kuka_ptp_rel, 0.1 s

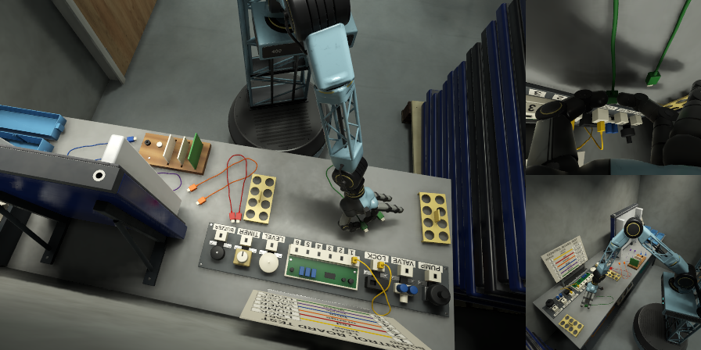R joints 7 50 17 108 -51 -3 -53, 798 144 40, 41 26 -87, -31 94 14, 13, tips 0 -21 157, 30 126 156, 0 16 159, -30 126 155. Torso joints 466. Base. Camera 993 -208 1140, -36 3 -93, 15 99 -3

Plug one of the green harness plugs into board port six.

PTP_REL {A1 0.12, A2 -1.37, A3 -0.05, A4 -0.25, A5 2.80, A6 3.14, A7 2.89}
GRIP(0.0)
